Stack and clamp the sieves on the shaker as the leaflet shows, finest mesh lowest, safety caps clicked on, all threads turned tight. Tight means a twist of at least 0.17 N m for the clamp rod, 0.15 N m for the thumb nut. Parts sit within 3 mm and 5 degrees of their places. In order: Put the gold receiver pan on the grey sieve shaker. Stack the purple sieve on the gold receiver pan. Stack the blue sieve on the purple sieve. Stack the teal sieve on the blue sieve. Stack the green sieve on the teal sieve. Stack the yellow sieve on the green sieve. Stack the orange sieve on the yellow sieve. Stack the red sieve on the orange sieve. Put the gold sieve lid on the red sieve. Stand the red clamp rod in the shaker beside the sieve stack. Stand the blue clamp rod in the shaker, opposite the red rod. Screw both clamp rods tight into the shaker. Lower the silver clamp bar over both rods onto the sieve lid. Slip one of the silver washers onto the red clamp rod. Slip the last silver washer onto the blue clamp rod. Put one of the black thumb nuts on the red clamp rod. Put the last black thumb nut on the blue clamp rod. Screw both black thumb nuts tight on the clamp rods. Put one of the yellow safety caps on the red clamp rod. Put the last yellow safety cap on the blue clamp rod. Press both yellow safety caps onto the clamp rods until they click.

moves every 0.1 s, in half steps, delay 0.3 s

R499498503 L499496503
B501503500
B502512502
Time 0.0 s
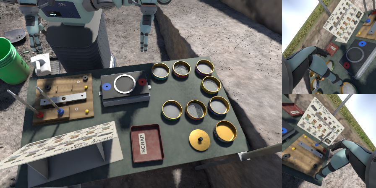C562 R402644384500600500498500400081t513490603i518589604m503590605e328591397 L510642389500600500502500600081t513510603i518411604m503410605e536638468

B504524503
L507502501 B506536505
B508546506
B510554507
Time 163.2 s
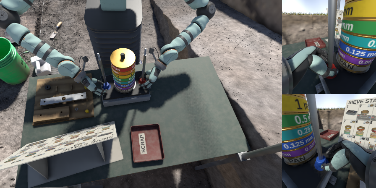C562 R463694359566570525536500407030t509516604i518559605m502557604e370626399 L510694369429571499499500600032t515485605i518441605m503441605e589642445

Rt505508499 Lt496491499
R516500502t506510499m501504501 L514498496t496490499
R533500506t506510499 L529498492t496490499
R526498520t506512499m500504502 L530498489t496488498
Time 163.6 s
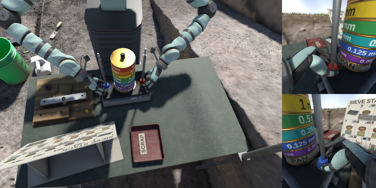C562 R464694360566571525536500407032t510514605i518559605m503557605e370627400 L512694370429571499499500600033t515486605i518440605m503441605e590641445

R503498538t505513499 L517498493t497487498
R479500533t502509499 Lt500489498
R467500510t498498500 Lt501495499
R461500495t496494501m499498500 Lt502498499
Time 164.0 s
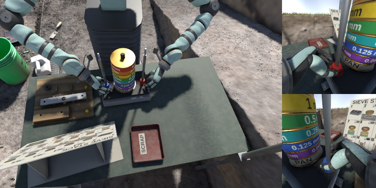C562 R467694362566571525536500407029t515519605i517559605m504560605e372629400 L516694369429571499499500600030t510483605i518440605m503441605e592638444

R458502494m499495499 Lt502500500
R465502500m499494498 Lt503502500
Ri500493500m499495499 Lt503503501
Ri500492499 Lt504504501
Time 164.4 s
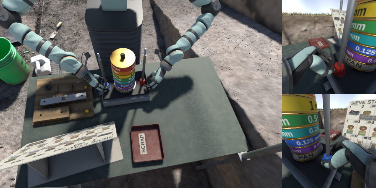C562 R463694364566570525536499407030t515523604i518564606m504565607e367629403 L517694368429571499499500600021t510474603i518440605m503441605e592637444

Ri500492499m499498499 Lt505505501
Lt505505501
R503500488i500492499m498499500 L494498522t506505501
R515498463i500492498 L494496548
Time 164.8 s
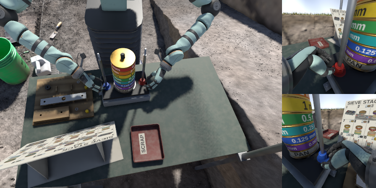C562 R459694364567570525536500407030t513519605i518563606m504560605e365627404 L517694368429571499499500600023t510476603i518440605m503441605e592637444

R523498473 L485498541
R530498500i500502500m500504501 L472498512t498500500
R534500514i500505501m500504501 L462500503i500505499
R539500514t505505499m500504501 L455500506i500507499
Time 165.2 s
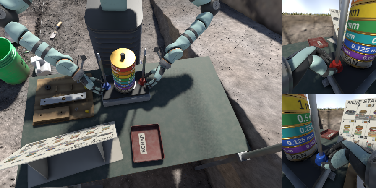C562 R460694360567570525536500407024t513519605i518556605m503556604e368626401 L516694373429571499499500600028t515481604i518440605m503441605e593638448

R524498525t506510499m500504502e507520506 L466498492i500508499
R501498543t505513498 L486498467t499500500m501508499
R481500532t503508499 L508498468i500501500
R472500505t500501500 L526498489i500498500m500501500
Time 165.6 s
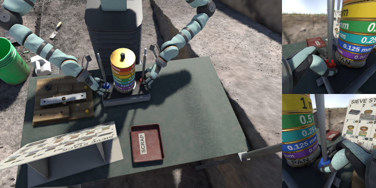C562 R467694360566571526536500407036t510510605i518559605m503557604e372628399 L510694374429571499498500600033t513481604i518438605m503434606e589644450

R465502493t499498501 L536498498m500499500
R458502494m499496499 L539496494t497495499
R473502481i499495500m499494499 L529496512t496492499
R499500461t499499500i499492499m499495499 L511496541t497490499
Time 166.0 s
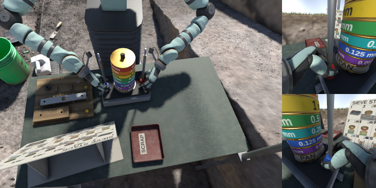C562 R465694365567570525536500407029t514522604i518560605m504565607e368629402 L510694369429571499499500600031t515485605i518442605m503442605e589643445

R518500471m499498500 L489496540t499496500
R526498500i500499500 L473498514t501500500
R532498515t501503500i500501500m500503501 L460498504i501504500
R539500516t505506500m500503501 L455498506i501507500
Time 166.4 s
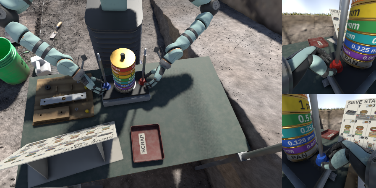C562 R461694360567570525536500407027t513519605i518560605m504557605e369626400 L516694373429571499499500600028t512481604i518440605m503440605e593639449

R526500526t506511500i500501500m500503501 L466498492i501508500m501504500
R501498543t505513499m500504501 L484498468i500506500m501508499e489498455
R479500533m500503501 L506498467i500501500e502480458
R471500504t500501500 L526498489i500498500m500501500e513474486
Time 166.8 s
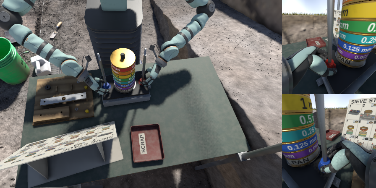C562 R466694360566571526536500407036t509510605i518559605m503557604e372628399 L511694374430571498498500600032t512480604i518436605m503435606e589644450

R464500491t499498500m499498500 L536496498
R459500496m499496499 L539496494m500499500
R473500483t499498500m498495499 L529496512t496492499
R499500461i499492499m499495499 L511496541t497490499
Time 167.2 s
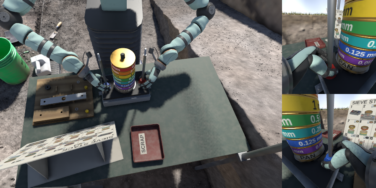C562 R465694365567570525536500407028t514522604i518560605m504564606e368630403 L510694369429571499499500600031t515485605i518442605m504441605e589642445

R518500471m499498500 L489498540t499496500
R527498502i500499500 L472498512t501500500
R535498516i500501500m499503501 L460498504
R541500515t505504500m500503501 L456498508i500507499
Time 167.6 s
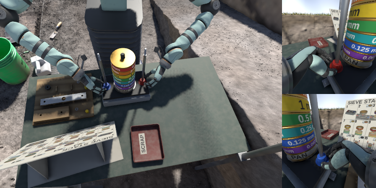C562 R461694360567570525536500407027t513519604i518560605m503557604e368626400 L516694373429571499499500600028t512481604i518441605m504441605e593638448

R529500527t509509500 L466498492t500501500i500507499
R505498543t509513500m500504502 L488498466m501508498
R482500534t504508500m500503502 L510498467i500500501m500505499
R470500506t500501500m500502501 L526498489i500499500m500501500
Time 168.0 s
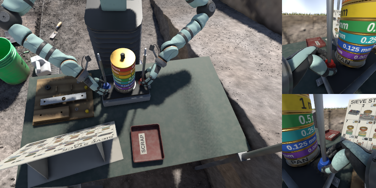C562 R466694360566571526536500407036t507509604i517559605m503556604e372627399 L509694374430571499498500600032t513480604i518439605m503434606e589644450

R462500492t498498500m499499500 L534496499i500499500
R458502494m498496499 L539496494t497495500i500499500
R474502480m498494498 L529496512t496492499m500499500
R499500461i500492499m499495498 L508496540t497490499
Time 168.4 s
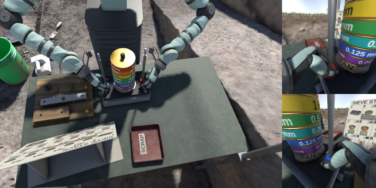C562 R465694365566570525536500407029t515522604i518560605m504565607e368630403 L510694369429571499499500600031t515485605i518441605m504442605e589643445

R516500471i500496500m499498500 L488498538t499496499
R527498502i500499500 L473498514t501500500
R535498516i500501500m499502501 L461498506
R541500515t504505500m500503501 L456498508i500507499
